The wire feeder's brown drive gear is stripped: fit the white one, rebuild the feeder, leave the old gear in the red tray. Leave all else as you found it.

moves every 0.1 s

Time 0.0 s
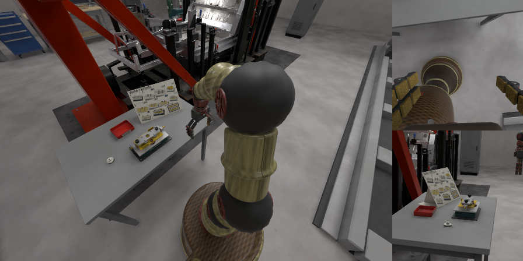C551 R506659377500600499574500567132e523534290

R500499499
B502500500
B508500500
R500498499 B516500500
B523500500
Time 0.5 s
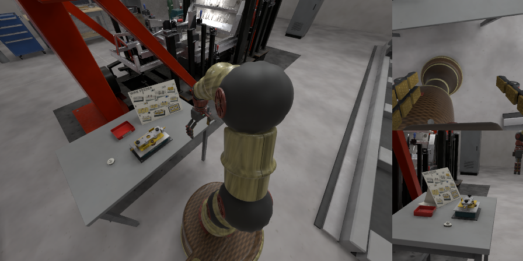C551 R505659378500600500574500567132e522534292

B530500501
B536500501
B541500501
B543500501
B544499501
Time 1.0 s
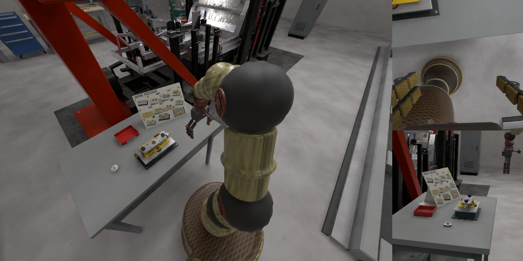C551 R506659377500600499574500567132e525534289

B544499500
B542500500
B539500501
B533500501
B527500500
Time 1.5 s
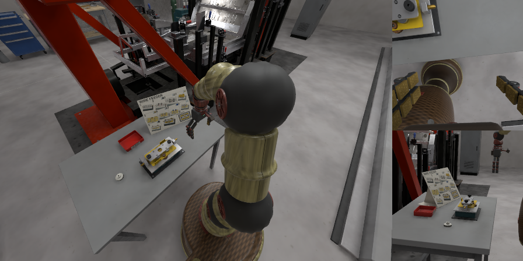C551 R507659376500600499574500567132e525534288

B519500500
B511500500
hold
hold
hold
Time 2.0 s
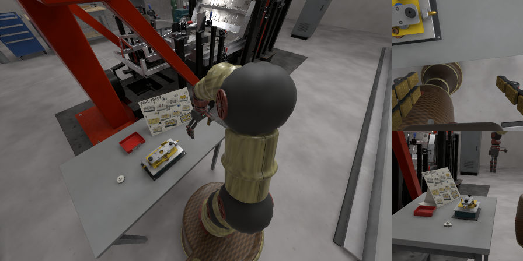C551 R506659376500600499574500567132e524534289

hold
R499500501
hold
hold
hold
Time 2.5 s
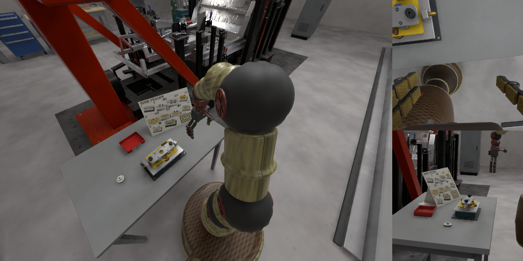C551 R506659377500600499574500567132e523534290

R496497499501509500460
R490496500501521500460
R482499502501536500460
R475505502500548501500
R468511503500553501500
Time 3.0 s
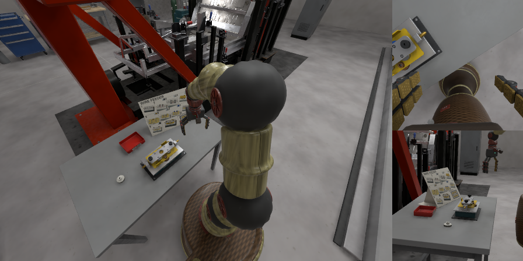C551 R498660378501600500599499516124e522535292

R463515504500555501460
R461518504500555501460
R460519503500555501460
R461519503501555502460
R461521503501556502460
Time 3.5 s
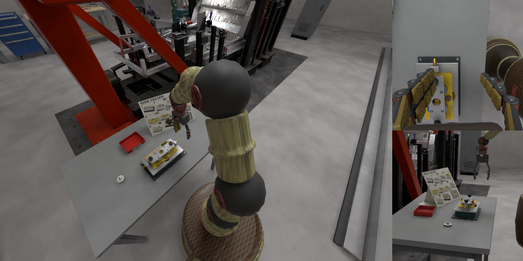C551 R478670380501600500567499426080e514539302

R462522504501556502460
R463523504500556501464
R466521504500556501500
R471520503501556501500
R477517502501555502500
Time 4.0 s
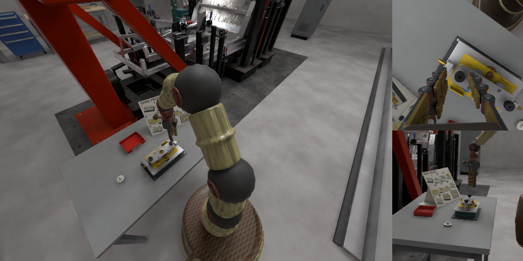C551 R460682382501600500474500403039e503545312

R483515501501552502500
R490511500501540501500
R495508500501527501500
R499503500500514501500
hold
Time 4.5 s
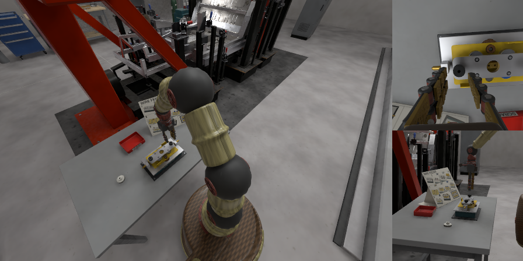C551 R456687382500600500428500430039e499548316

hold
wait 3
R501498499
R501497499
hold
hold
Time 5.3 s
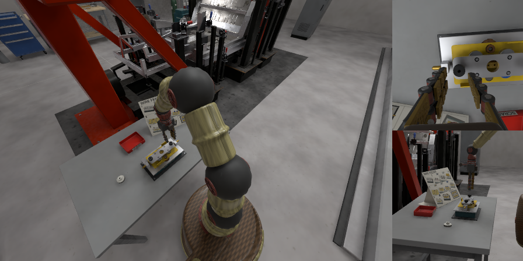C551 R456687382500600500429500430039e499548316

hold
R500501499
R499506498500499500500
R499514497
R499521498
R500520499
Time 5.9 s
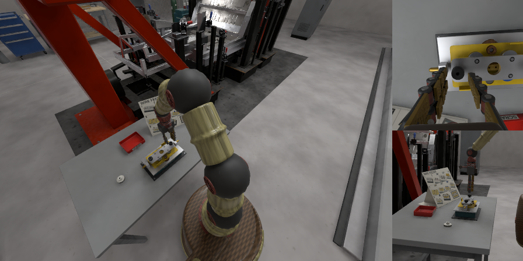C551 R456692382500600500429500429039e497551318

R500516499
R501511499501500500500
R501510498501500500479
R501506499
R501503500
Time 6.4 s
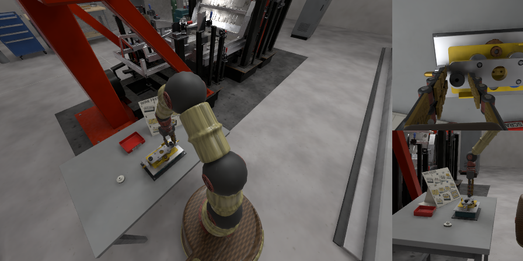C551 R455699382500600500429500429039e495554321

R501501500
hold
hold
hold
hold
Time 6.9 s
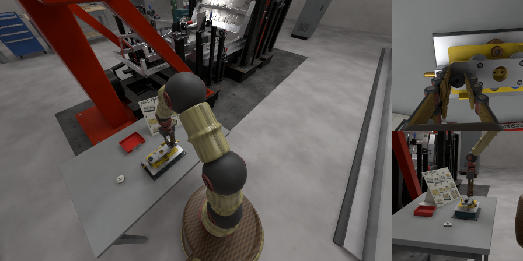C551 R455700382500600500429500429026e495554321

R501498500500500500492
hold
hold
R501498500500477500500
R501498500500453499500
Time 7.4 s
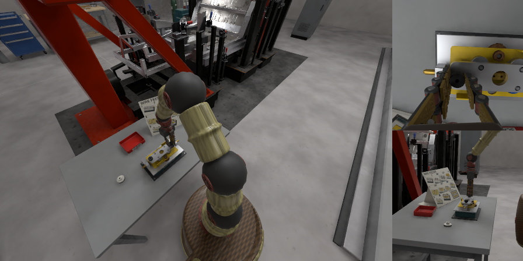C551 R456700382500600500445500416025e495554321

R501498500500442499500
R501498500500441500500
R501498500500441500500
R501498500500441500500
R501498500500441500500
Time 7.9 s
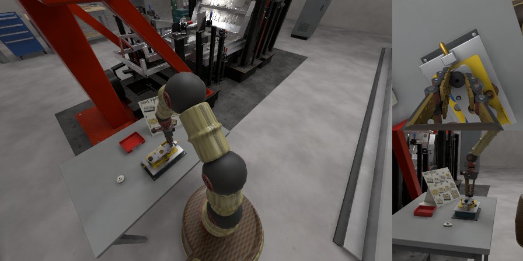C551 R456700382500600500545500411025e495554321

R501498500500441499500
R501498500500441499500
R500498500500442499500
R500498500500442500500
R500498500500441499500
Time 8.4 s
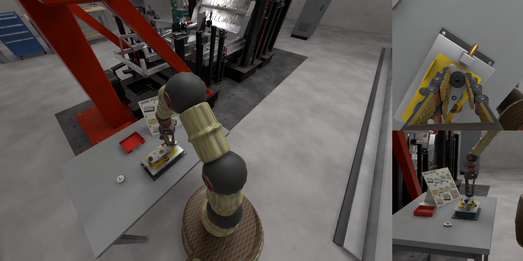C551 R455700382500600500599500484025e495554321

R500498500500441499500
R500498499500441499500
R500498499500441499500
R500498499500441499500
R500498499500441499500
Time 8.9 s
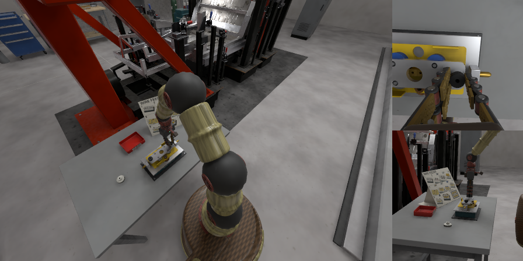C551 R455700382500600500555500584025e495554321

R500498499500441500500
R500498499500441500500
R500498499501441500500
R500498499501442500500
R501498499500442500500
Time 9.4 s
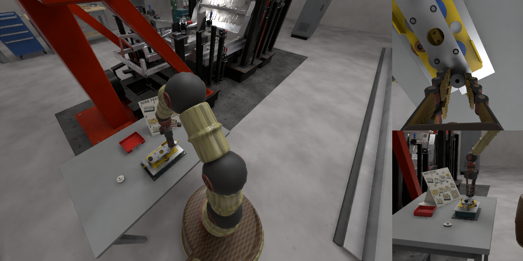C551 R455700382500600500455500589025e495554321

R501498499501441500500
R501498499501441500500
R501498499500441500500
R501497499500441500500
R501498499501441500500
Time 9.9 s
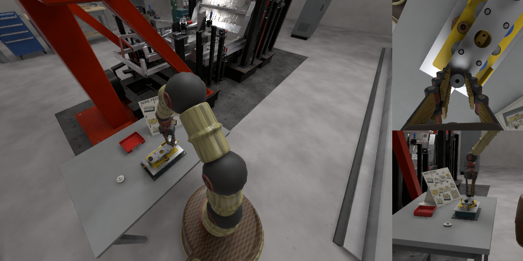C551 R456700382500600500400500505025e495554321

R501498499501445499515
R501498499500465499511
R501498499500486500500
hold
hold
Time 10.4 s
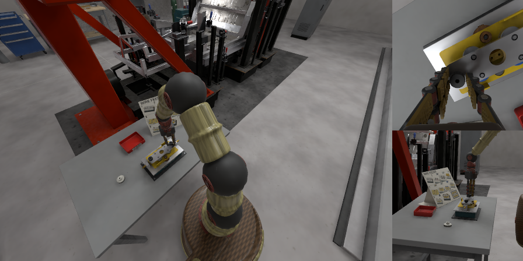C551 R456700382500600500407500464031e495554321

hold
R501498500500504500500
R501498500500523500500
R501498500500545500500
R501499499500556500500
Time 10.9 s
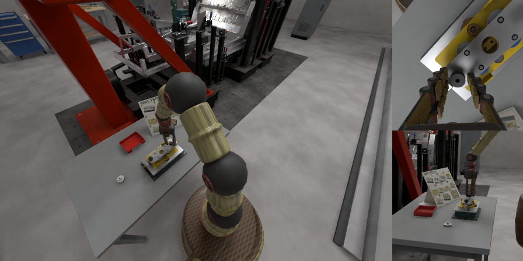C551 R456700382500600500400500495036e495554321

R501499499500558500500
R501499499500559501500
R500498499500559501500
R501498499500559500500
R501498500500559500500
